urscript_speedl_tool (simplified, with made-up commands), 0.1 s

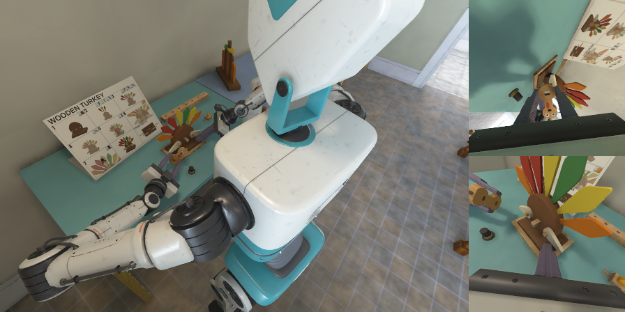R -111 787 786, -73 68 -6, -9 -1 100, 0. L -195 746 610, 12 30 95, -72 -64 29, 42. Base. Camera 820, 6 75 66, 100 -7 0

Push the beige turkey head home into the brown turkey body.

right: speedl(in_tool([0.000, 0.000, 0.000, 0.00, 0.00, 0.00]), a=5)
right: rq_move(255)
left: speedl(in_tool([-0.070, -0.037, 0.099, -0.79, -0.14, -0.90]), a=5)
left: rq_move(192)
set_base([0.000, 0.000, 0.00])
